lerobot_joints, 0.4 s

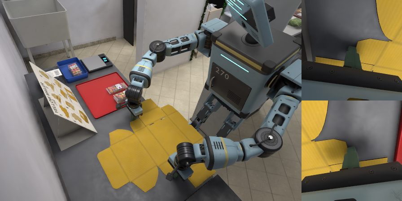R joints 98 22 -98 59 88 -76 38, 604 -197 872, 0 -1 -100, -1 -100 1, 0. L joints 93 22 -87 56 80 -80 34, 612 195 872, 0 0 -100, -1 -100 0, 0. Torso joints 475. Base. Camera 972 370 1734, -45 -53 -72, -81 58 9
{"right_j1.pos": 97.9, "right_j2.pos": 22.5, "right_j3.pos": -98.4, "right_j4.pos": 59.0, "right_j5.pos": 88.4, "right_j6.pos": -75.6, "right_j7.pos": 38.0, "right_grip.pos": 0, "left_j1.pos": 92.8, "left_j2.pos": 21.5, "left_j3.pos": -87.2, "left_j4.pos": 56.2, "left_j5.pos": 80.4, "left_j6.pos": -80.2, "left_j7.pos": 34.5, "left_grip.pos": 0, "t1.pos": 474.7, "forward.pos": 0.0, "left.pos": 0.0, "turn_left.pos": 0.0}

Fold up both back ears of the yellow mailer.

{"right_j1.pos": 98.1, "right_j2.pos": 27.0, "right_j3.pos": -92.8, "right_j4.pos": 62.4, "right_j5.pos": 94.4, "right_j6.pos": -73.9, "right_j7.pos": 34.4, "right_grip.pos": 0, "left_j1.pos": 94.1, "left_j2.pos": 25.7, "left_j3.pos": -83.9, "left_j4.pos": 59.5, "left_j5.pos": 88.7, "left_j6.pos": -78.2, "left_j7.pos": 31.4, "left_grip.pos": 0, "t1.pos": 473.5, "forward.pos": 0.0, "left.pos": 0.1, "turn_left.pos": 0.0}
